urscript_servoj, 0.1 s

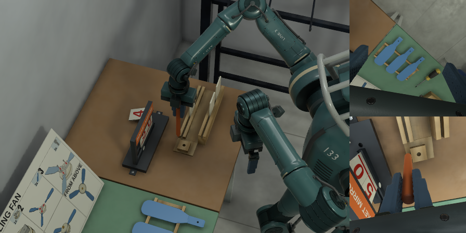R joints -42 133 22 98 -58 58 143, 463 -348 990, 2 4 -100, -86 50 0, 15. L joints 135 16 -94 90 -47 98 -104, 352 14 1251, 0 0 -100, 0 100 0, 110. Torso joints 416. Base. Camera 698 840 2571, -11 -59 -80, -98 20 -1
servoj([-0.7414, 2.3226, 0.3801, 1.7172, -1.0095, 1.0175, 2.5045]) # right
rq_move(220) # right
servoj([2.3535, 0.2827, -1.6419, 1.5788, -0.8160, 1.7104, -1.8175]) # left
rq_move(0) # left
set_torso([0.416])
set_base([0.000, 0.000, 0.0000])

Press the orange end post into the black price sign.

servoj([-0.7827, 2.2395, 0.3871, 1.5848, -0.9797, 1.0276, 2.3356]) # right
rq_move(255) # right
set_base([0.000, 0.000, -0.0001])
